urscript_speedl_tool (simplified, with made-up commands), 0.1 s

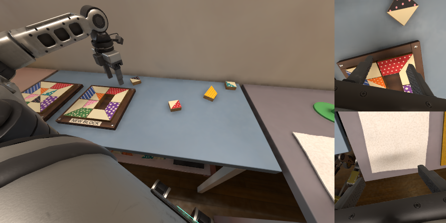R 508 127 17, 0 100 0, 99 0 -10, 110. L -235 275 446, -4 100 0, 80 3 -60, 70. Base. Head 32 48. Camera 351, 0 74 67, 100 0 0

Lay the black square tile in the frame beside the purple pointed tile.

right: speedl(in_tool([0.000, 0.000, 0.000, 0.00, 0.00, 0.00]), a=5)
right: rq_move(0)
left: speedl(in_tool([0.257, -0.043, 0.047, -0.07, 0.16, 0.92]), a=5)
left: rq_move(92)
set_base([0.000, 0.000, 0.00])
set_head([0.00, 0.00])
